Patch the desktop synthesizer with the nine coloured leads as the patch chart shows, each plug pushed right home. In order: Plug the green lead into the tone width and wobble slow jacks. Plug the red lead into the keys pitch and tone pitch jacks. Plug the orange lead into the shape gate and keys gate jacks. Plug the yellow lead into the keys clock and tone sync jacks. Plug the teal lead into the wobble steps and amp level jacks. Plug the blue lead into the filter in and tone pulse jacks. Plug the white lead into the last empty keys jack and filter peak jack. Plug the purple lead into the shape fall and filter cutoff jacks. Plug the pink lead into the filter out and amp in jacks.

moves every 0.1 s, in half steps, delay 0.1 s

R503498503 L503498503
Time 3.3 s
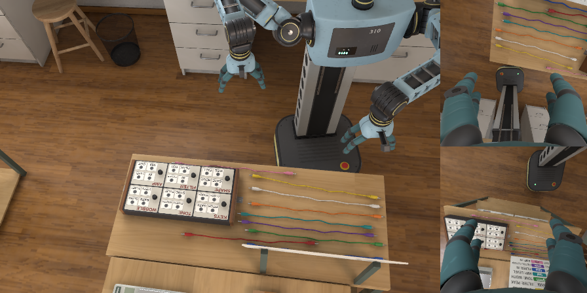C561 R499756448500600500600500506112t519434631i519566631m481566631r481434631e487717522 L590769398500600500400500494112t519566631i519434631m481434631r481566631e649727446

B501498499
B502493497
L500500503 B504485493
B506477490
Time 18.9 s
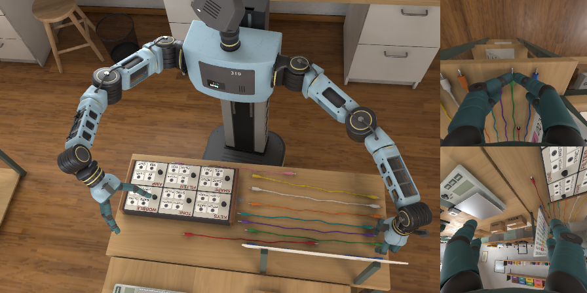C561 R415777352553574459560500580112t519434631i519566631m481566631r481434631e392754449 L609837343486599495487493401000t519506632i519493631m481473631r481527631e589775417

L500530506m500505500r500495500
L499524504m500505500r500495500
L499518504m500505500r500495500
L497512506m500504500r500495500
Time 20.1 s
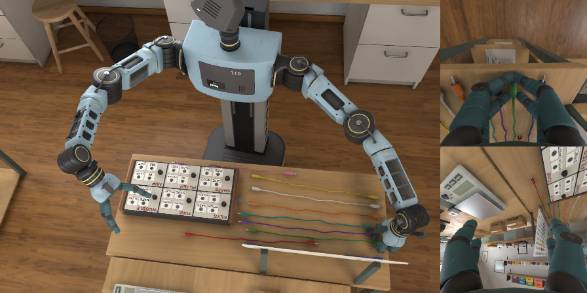C561 R415778352553574459560500580112t519434631i519566631m481566631r481434631e392754449 L609842343486599495488493401000t519505632i519495631m481488631r481512631e589777417

Lt500496498i500505498m500504499r500495498
Lt500493497i500508496m500507497r500492496
Lm500508496
Lt500493497i500510496m500509496r500491497
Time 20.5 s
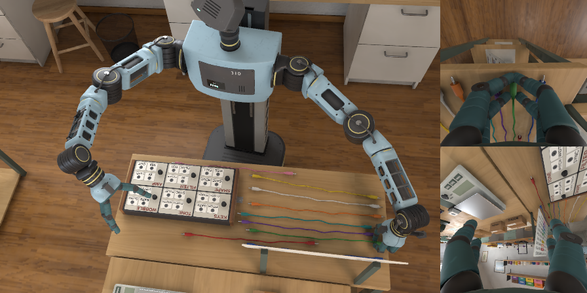C561 R415777352553574459560500580112t519434631i519566631m481566631r481434631e392754449 L609842343486599495488493401000t519504631i519495631m481489631r481510631e589777417

Lt500493497i500510496r500492497
R512504505t500512500i500488500m500488500r500512500 L500490506t500492496i500512495m500509496r500491496
R533512506 L502472507t500491495i500513493m500511495r500490495
R561524510t500511500i500489500m500489500r500511500e488496510 L498450509500500503500t500492496i500511494m500509496r500491496
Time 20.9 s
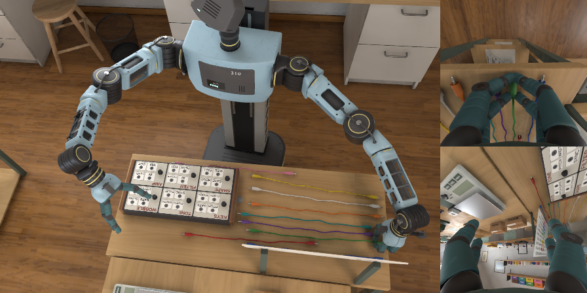C561 R416778352553574459561500580104t519440632i519561632m481561632r481439632e392754449 L610842343486599495488493401000t519504631i519495631m481490630r481509630e589777417

R588534513t500511499i500490499m500490499r500510499e489494512 L486430512502498504500t500495498i500508497m500505498r500495498
R608542518t500511500i500489500m500489500r500511500e493494507 L464416516500496508500i500507497m500503498r500496498
R623548520501500499500t500511500i500489500m500489500r500511500e503498500 L436410517502494513500
R628552519t500512500i500488500m500488500r500512500e512498492 L413406518502494518500i500509496m500505498r500495498e527460533
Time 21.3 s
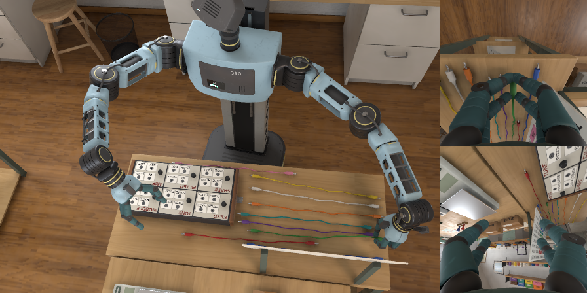C561 R430784353553575459561501580077t519455631i519548631m481547631r481453631e390753451 L607831344484599495489493401000t519504631i519494632m481489630r481509630e592772420

R633552518t500512500i500489500m500489500r500511500e522498485 L400404520502492521500t500494497i500510495m500507497r500493497
R633554518t500506500i500489500m500489500r500511500e530498479 L393404522504492522500t500493496i500512494m500508497r500492497
R634554519t500505500i500495500m500495500r500505500e538498473 L391404522504492522500t500491496i500514493m500510496r500491496
R634554519t500503500i500495500m500495500r500505500e547498469 L391404522504494522500i500515493m500511496r500490496
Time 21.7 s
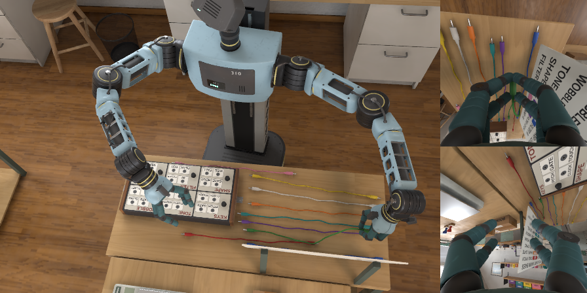C561 R455793356553575460561500579052t519466631i519534631m481534631r481466631e394752448 L589814347472596495495493400000t519504631i519493632m481489630r481509630e598765427

R635552518499500499500t500505499i500495499m500495499r500505499e556498465 L392402521503494524500t500490496i500516493r500489496
R635552518t500511498i500483497m500483497r500517497e565496464 L392402521503492524500r500489495
R635552518t500500501i500499500m500499500r500501500e575498462 L392404521504492522500
R630552518t500497501e579500464 L392404521504492522500m500511495
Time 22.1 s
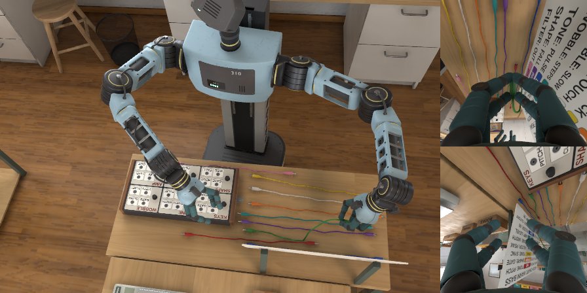C561 R474801358553574460561500579035t519474630i519525630m481525630r481475630e401751444 L573800350463593495500494400000t519503631i519494632m481490630r481508630e599763428

R620548517e581502468 L392404521504492522500
R603542515 L391402522503494524500i500515492
R583532513 L391402522503494524500i500516492
R557522509 L389402521503494524500
